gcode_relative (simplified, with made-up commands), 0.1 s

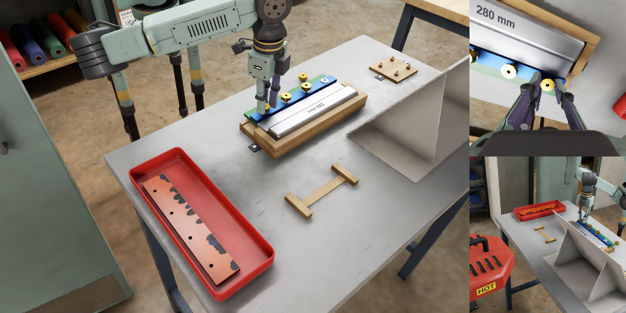R 637 122 73, 0 0 -100, 52 -86 0, 24. Base. Camera 1213 -238 603, -62 30 -73, 45 89 -1

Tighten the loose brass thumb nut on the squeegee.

G91 G1 X0.0 Y0.0 Z0.0 A0.0 B0.0 C-12.5 S14.8
